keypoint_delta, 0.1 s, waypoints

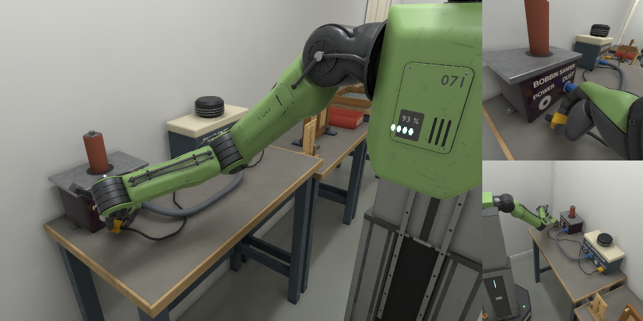R -344 508 678, -44 89 13, 25 -2 97, 20, tips 16 31 123, 22 66 125, 5 67 125, -13 61 122. Base. Camera 556, 0 43 90, 100 1 0

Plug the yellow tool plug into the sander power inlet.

R489498503514503534517503503t503527489i498482494m500491497r500500500 B500500500
